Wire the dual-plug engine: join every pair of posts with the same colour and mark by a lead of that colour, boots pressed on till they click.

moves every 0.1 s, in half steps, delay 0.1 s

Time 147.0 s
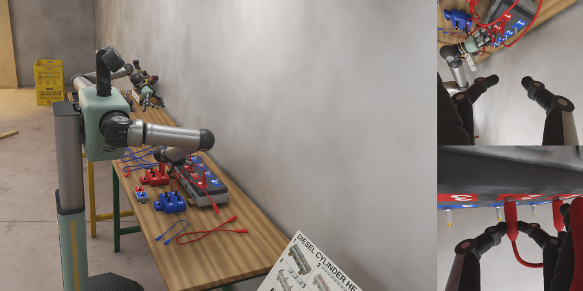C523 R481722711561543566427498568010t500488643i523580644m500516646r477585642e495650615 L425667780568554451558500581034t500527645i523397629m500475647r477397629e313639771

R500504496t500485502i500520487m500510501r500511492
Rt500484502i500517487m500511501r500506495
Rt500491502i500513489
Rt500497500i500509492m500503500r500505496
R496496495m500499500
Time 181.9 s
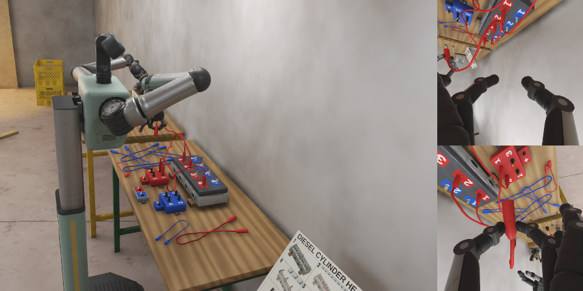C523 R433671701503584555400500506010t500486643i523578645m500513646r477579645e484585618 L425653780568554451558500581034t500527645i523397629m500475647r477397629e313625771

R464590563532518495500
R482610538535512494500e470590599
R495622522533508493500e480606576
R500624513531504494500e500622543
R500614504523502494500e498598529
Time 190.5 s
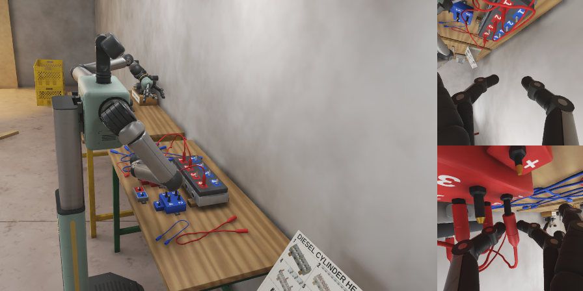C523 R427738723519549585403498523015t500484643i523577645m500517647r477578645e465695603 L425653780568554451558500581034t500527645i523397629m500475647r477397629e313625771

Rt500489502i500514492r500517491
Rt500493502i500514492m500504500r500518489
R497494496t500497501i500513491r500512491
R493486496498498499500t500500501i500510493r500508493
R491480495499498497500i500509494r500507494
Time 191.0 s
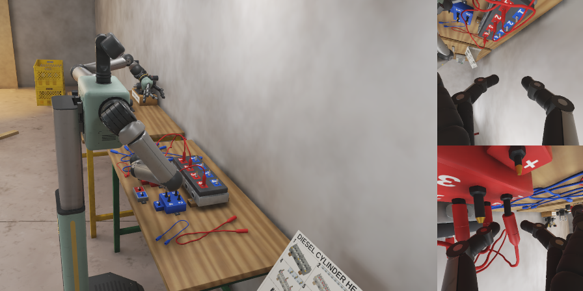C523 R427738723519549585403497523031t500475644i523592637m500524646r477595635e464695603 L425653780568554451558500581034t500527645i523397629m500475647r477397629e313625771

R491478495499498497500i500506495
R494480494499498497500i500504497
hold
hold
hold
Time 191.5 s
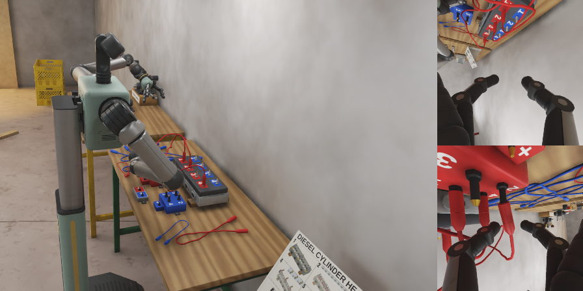C523 R425733722519549585402500522030t500476645i523603629m500524647r477602630e465694603 L425653780568554451558500581034t500527645i523397629m500475647r477397629e313625771

R498496499487500500500
R497494501474500498500
R496492503471500498500
R499492502471500498500
R500492500470500497500
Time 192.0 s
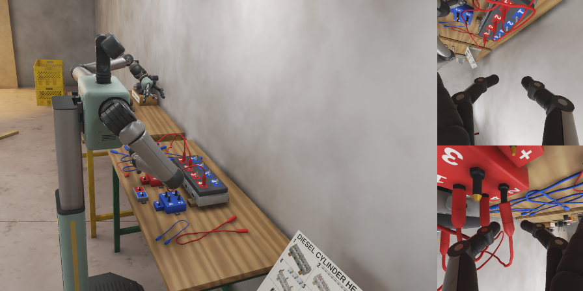C523 R425733723519561577402503522030t500476645i523603629m500524647r477602629e465694605 L425653780568554451558500581034t500527645i523397629m500475647r477397629e313625771

R500492500470500497500
R500492500472500497500
R501494503474500498500
R502502513482500500500
R504508518
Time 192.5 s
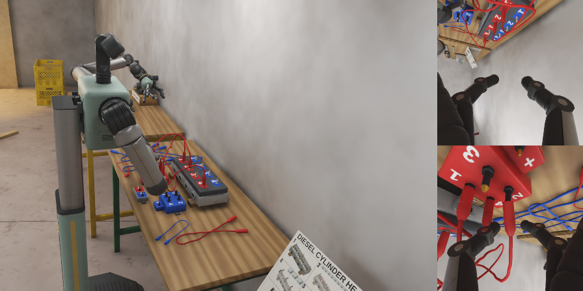C523 R425732723520579558403511520030t500476645i523603629m500524647r477602629e445705608 L425653780568554451558500581034t500527645i523397629m500475647r477397629e313625771

R504504514
hold
R499498497
Rt500502500m500498500
Rt500505500m500495500
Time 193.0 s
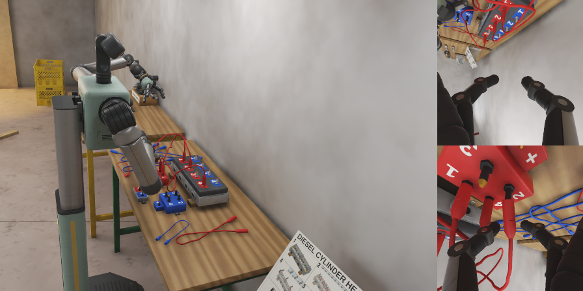C523 R426733726520581555403511519030t500476645i523603629m500524647r477602629e441706611 L426653780568554451558500581034t500527645i523397629m500475647r477397629e313625771

hold
Rt500505500m500495500
Rt500505500m500495500
Rt500505500m500495500
Rt500505500m500495500
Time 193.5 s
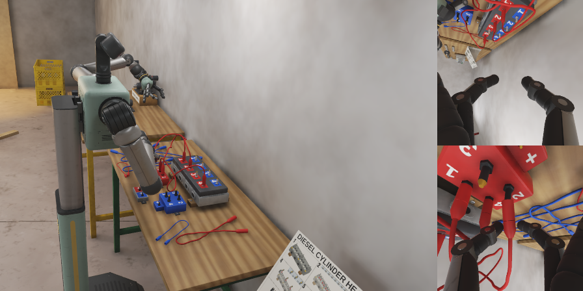C523 R426733726520581555403511519019t500481645i523603629m500518647r477602629e442706611 L425653780568554451558500581034t500527645i523397629m500475647r477397629e313625771

Rt500502500m500495500
Rt500515493i500499501m500476488r500498502
Rt500530482i500496504m500456469r500495504
Rt500541470i500493506m500447449r500494505
Rt500539471i500492506m500448451r500494505
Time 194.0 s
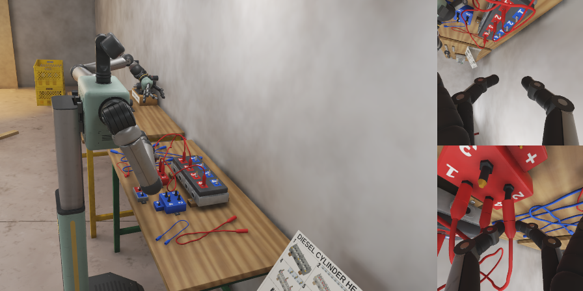C523 R426733726520581555403511519011t500485644i523602630m500513646r477600631e442706611 L425653780568554451558500581034t500527645i523397629m500475647r477397629e313625771

R499496497t500539473i500493505m500447451r500494505
R500492500i500494505r500493505
R499486502t500537474i500493504r500493504
R498484504i500493504m500446450r500493504
R497482505i500493504r500493504
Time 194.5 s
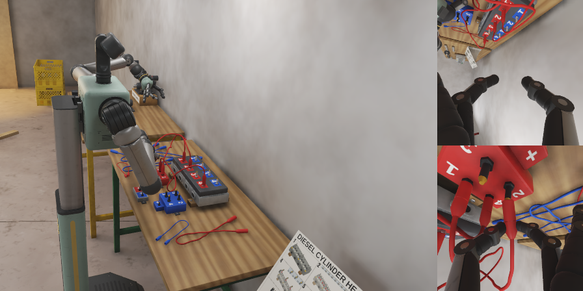C523 R426732726520581555403511519010t500486643i523591638m500514646r477591638e441706611 L425653780568554451558500581034t500527645i523397629m500475647r477397629e313625771

R498484504i500493504r500493504
R499484502503500499500i500493504r500493504
R497486496513500500500r500493504
R498492487524500502500
R499496481529500502500
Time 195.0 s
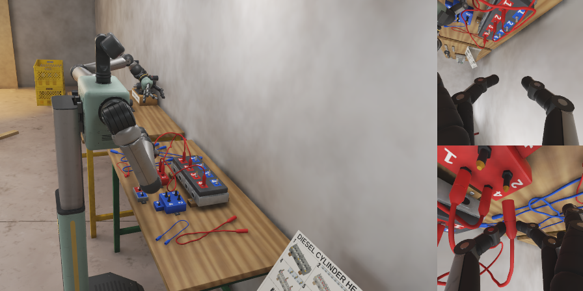C523 R426728728520579558403511520010t500486643i523581644m500514646r477581644e442706612 L425653780568554451558500581034t500527645i523397629m500475647r477397629e313625771

R497496480530500503500
R496496482529498502500
R496496482529498502500
R496498482528500503500
R498496483528500503500
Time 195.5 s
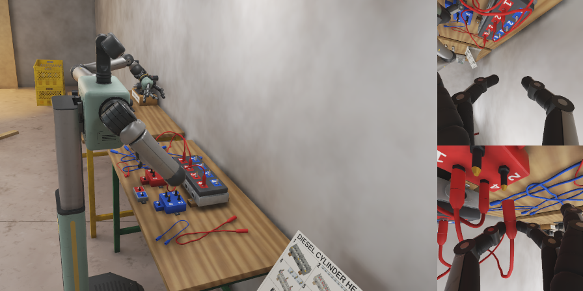C523 R426726724519560578402504521010t500486643i523580645m500514646r477578645e469690609 L426653780568554451558500581034t500527645i523397629m500475647r477397629e313625771

R499496488518500500500
hold
hold
hold
hold
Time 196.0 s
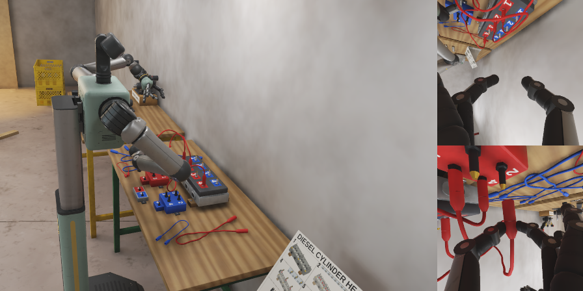C523 R426726723519550585402500521010t500486643i523580645m500514646r477578645e472686610 L425653780568554451558500581034t500527645i523397629m500475647r477397629e313625771

R497498496
hold
hold
hold
hold
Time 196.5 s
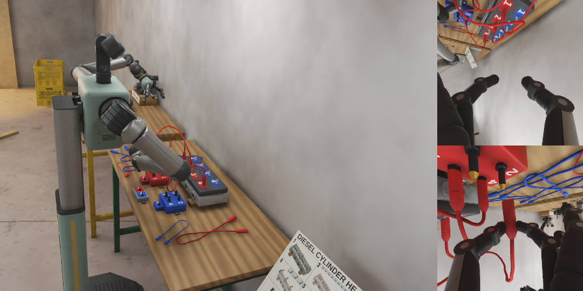C523 R426726723519550585402500521010t500486643i523580645m500514646r477578645e472686610 L425653780568554451558500581034t500527645i523397629m500475647r477397629e313625771

hold
hold
hold
R506510492503500504500
R511520488502500508500
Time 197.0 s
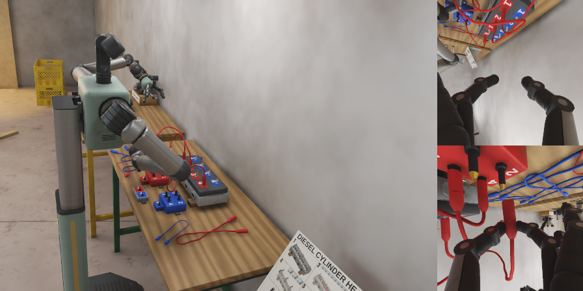C523 R425726723519550585402500521010t500486643i523580645m500514646r477578645e472686610 L425653780568554451558500581034t500527645i523397629m500475647r477397629e313625771

R508520489
R503516495502500501500e500500500
R499516497
R498514499
hold
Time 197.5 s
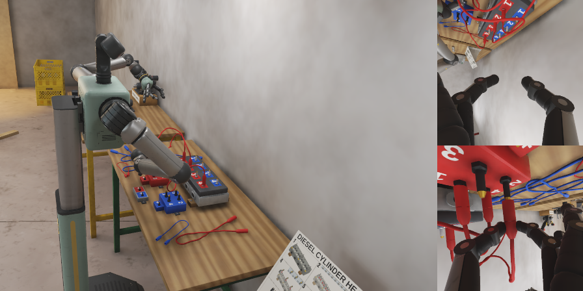C523 R427731721517549585402496521010t500486643i523580645m500514646r477578645e473687606 L425653780568554451558500581034t500527645i523397629m500475647r477397629e313625771

R499502497
hold
hold
R497508496t500537475i500499500m500446449
R497520496
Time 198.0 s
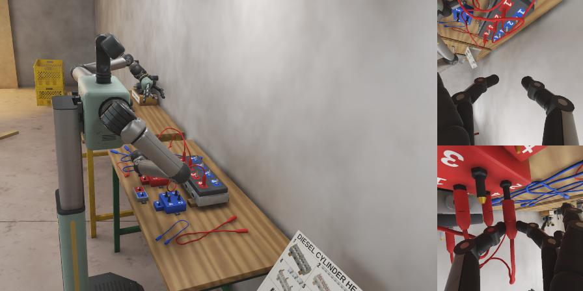C523 R427732721517549585402496521010t500486643i523580645m500514646r477578645e472687606 L425653780568554451558500581034t500527645i523397629m500475647r477397629e313625771

R497524496
R498528495i500499500
R499530497
R497534496
R498532495t500538473m500447451
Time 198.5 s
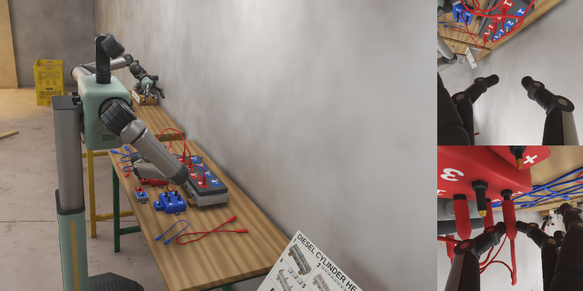C523 R427736722517548586402496521010t500487643i523578645m500514646r477578645e471689606 L425653780568554451558500581034t500527645i523397629m500475647r477397629e313625771

hold
R497514496
R497510496
hold
hold
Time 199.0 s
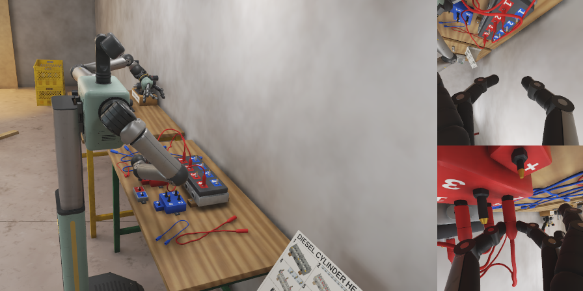C523 R427738722517548586402496522010t500487643i523578645m500514646r477578645e470690606 L425653780568554451558500581034t500527645i523397629m500475647r477397629e313625771

R497506496
R497504496t500530482m500454467
Rt500511495m500481492
R497504496t500499500m500499500
Rm500501500
hold
R497502496t500500499
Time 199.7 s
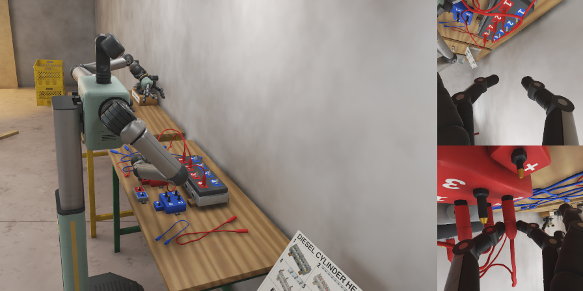C523 R427738721517549586402496521014t500484643i523578645m500516647r477578645e470690606 L425653780568554451558500581034t500527645i523397629m500475647r477397629e313625771

Rt500498500m500501500
Rt500492500i500508496m500507499r500508496
Rt500488501i500514493m500510500r500514492
R499498497i500518490m500508500r500517489
Rt500495501i500516490r500516489
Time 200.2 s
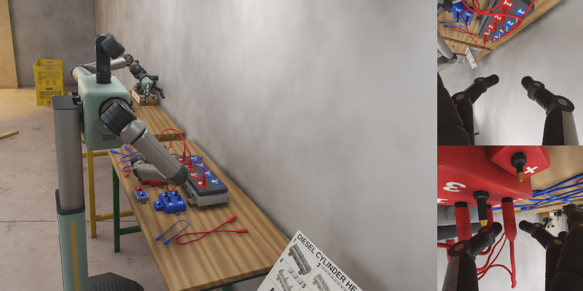C523 R427739721517549585402496521029t500477644i523587641m500523646r477587641e470690606 L425653780568554451558500581034t500527645i523397629m500475647r477397629e313625771

Ri500511491m500501500r500512491
R500498496499500502500i500507494r500508494
R496494482492500502500
R493490467483500502500r500502498
R492488460480500503500i500504496
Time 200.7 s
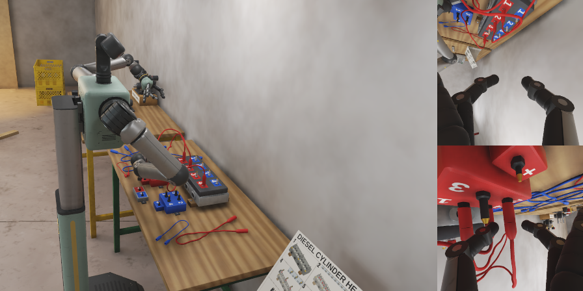C523 R426738719516553583402496521034t500473645i523599633m500525646r477602630e471689605 L425653780568554451558500581034t500527645i523397629m500475647r477397629e313625771

R492486455480500503500e513490480
R490486447482500504500r500503497e511492474
R487488434482500504500
R486490429483500502500r500504496
R484488428483500502500
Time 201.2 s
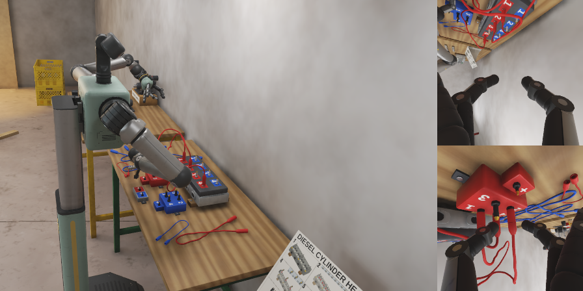C523 R424735705514568572403497522034t500473645i523598633m500525646r477600632e474687597 L425653780568554451558500581034t500527645i523397629m500475647r477397629e313625771

R484488428483500502500r500504496
R487490434485500503500r500504496
R492494460
hold
hold
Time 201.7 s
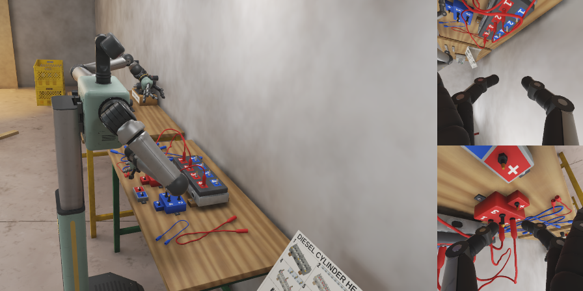C523 R421733690513576564403497523034t500473645i523598633m500525646r477600632e472689584 L425653780568554451558500581034t500527645i523397629m500475647r477397629e313625771

R498500499
R499496497t500497500m500502500
R511474497506502506500t500496500m500503500
R525450495515502510500m500503500
R543424491523502517500
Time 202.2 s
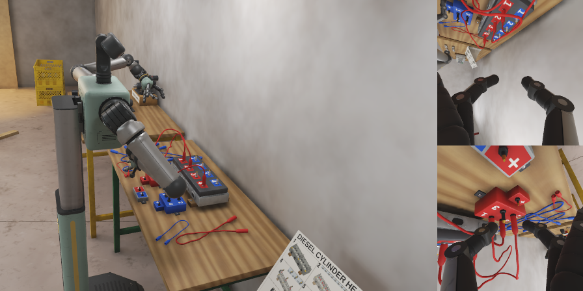C523 R423729690511575566403494523038t500471645i523598633m500527646r477600632e470690581 L425653780568554451558500581034t500527645i523397629m500475647r477397629e313625771

R562404490530502520500
R574404485532504524500
R578406485533506527500
R586414480532510529500
R592422472530516532500
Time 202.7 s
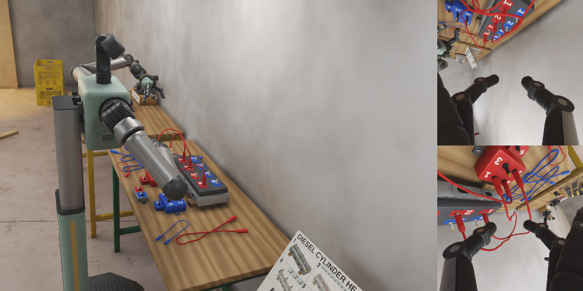C523 R441704687500554584408467522041t500470645i523598633m500528646r477600632e472679558 L426653780568554451558500581034t500527645i523397629m500475647r477397629e313625771

R598436461524520531500
R601450454517524532500
R607462448512528533500
R608472442507530533500
R605476438501532532500
